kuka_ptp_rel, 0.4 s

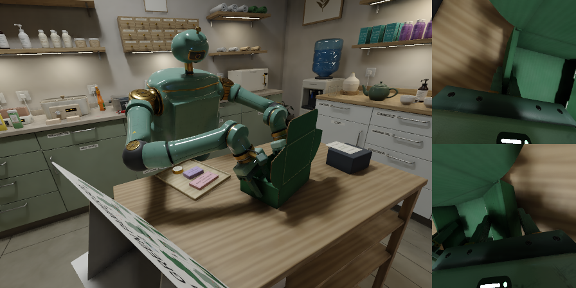R joints 80 34 -68 97 89 -87 -94, 612 -104 50, 34 31 -89, 0 -94 -33, 59. L joints 80 26 -71 98 81 -109 -81, 606 102 36, 43 0 -90, -1 -100 0, 9. Torso joints 208. Camera 922 -598 444, -68 63 -38, 70 72 -5

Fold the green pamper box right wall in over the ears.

R: PTP_REL {A1 3.80, A2 -5.29, A3 -7.13, A4 -3.05, A5 -1.53, A6 -11.19, A7 6.47}
R: GRIP(35.8)
L: GRIP(0.0)
